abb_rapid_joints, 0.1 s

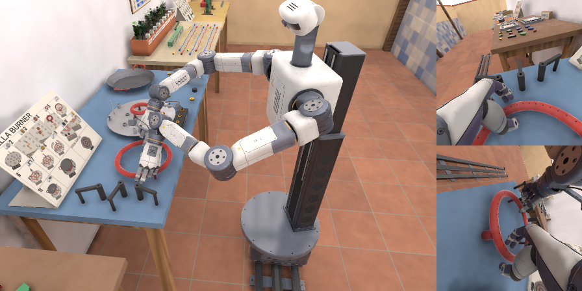R joints 79 37 -90 80 97 -41 -58, 671 -109 45, 42 -3 -91, 7 100 0, 40, tips 15 19 124, 24 74 125, 6 75 126, -10 40 66, -21 39 59. L joints 68 10 -73 69 23 -108 141, 686 111 44, 42 -2 -91, -7 -100 0, 40, tips 15 -19 124, 24 -74 125, 6 -75 125, -10 -40 66, -21 -39 59. Torso joints 622. Base. Camera 489 931 819, -11 -77 -63, -99 14 -1
T_ROB_R: MoveAbsJ [79.5,36.6,-89.5,79.5,96.7,-40.7,-58.0], vmax, fine, tool0;
T_ROB_R: g_MoveTo 40.2;
T_ROB_R: Set_thumb [15.4,19.2,123.9];
T_ROB_R: Set_index [23.7,74.1,125.0];
T_ROB_R: Set_middle [6.0,74.7,125.6];
T_ROB_R: Set_ring [-9.6,40.3,65.7];
T_ROB_R: Set_little [-21.5,39.0,59.3];
T_ROB_L: MoveAbsJ [68.1,9.8,-72.8,68.9,22.9,-108.0,141.1], vmax, fine, tool0;
T_ROB_L: g_MoveTo 40.2;
T_ROB_L: Set_thumb [15.1,-19.1,124.4];
T_ROB_L: Set_index [23.7,-73.9,125.4];
T_ROB_L: Set_middle [5.8,-74.7,125.3];
T_ROB_L: Set_ring [-10.0,-40.0,66.4];
T_ROB_L: Set_little [-21.3,-39.2,59.2];
Set_torso [622.4];
Set_base [0.0,0.0,0.0];

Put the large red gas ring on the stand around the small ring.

T_ROB_R: MoveAbsJ [79.1,36.5,-89.4,79.3,96.7,-40.5,-58.3], vmax, fine, tool0;
T_ROB_R: g_MoveTo 40.3;
T_ROB_R: Set_thumb [15.5,18.9,124.0];
T_ROB_R: Set_index [23.6,74.3,125.0];
T_ROB_R: Set_middle [6.0,74.9,125.6];
T_ROB_R: Set_ring [-10.0,40.0,65.9];
T_ROB_R: Set_little [-21.3,39.0,59.2];
T_ROB_L: MoveAbsJ [67.9,9.7,-72.9,68.8,22.8,-107.8,141.2], vmax, fine, tool0;
T_ROB_L: g_MoveTo 40.3;
T_ROB_L: Set_thumb [15.2,-18.9,124.5];
T_ROB_L: Set_index [23.8,-74.0,125.4];
T_ROB_L: Set_middle [5.8,-74.9,125.4];
T_ROB_L: Set_ring [-10.1,-40.1,66.5];
T_ROB_L: Set_little [-21.1,-39.3,59.0];
Set_base [0.0,0.1,0.0];
